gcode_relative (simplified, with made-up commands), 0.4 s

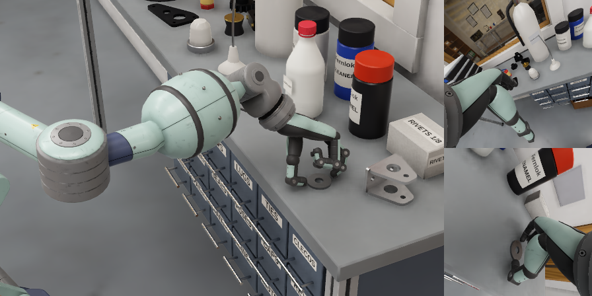R 511 -682 1, -16 -43 -89, 94 -34 0, 29, tips 16 16 107, 16 76 108, 7 44 66, -10 41 59. L 447 -78 240, 0 0 -100, -100 0 0, 96, tips 15 12 123, 21 -106 124, 4 -106 125, -13 -107 122. Camera -269 -1334 763, 54 63 -56, 75 -66 -2

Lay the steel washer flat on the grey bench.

T1 G91 G1 X0.0 Y0.0 Z0.0 A0.0 B0.0 C0.0 S34.7
T1 M100 (thumb) -0.2 -0.1 1.0
T1 M100 (index) -0.2 1.9 2.0
T1 M100 (middle) 0.0 0.0 5.5
T1 M100 (ring) 0.0 -1.0 4.3
